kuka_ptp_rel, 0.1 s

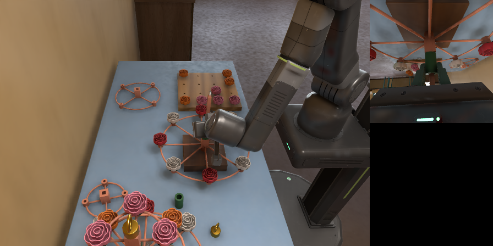R joints -34 46 107 -45 61 -27, 466 51 130, 8 -70 -71, 99 10 0, 25. Torso joints 466. Base. Camera 571 662 727, -4 -73 -68, -100 4 2

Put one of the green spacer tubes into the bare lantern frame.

GRIP(45.8)
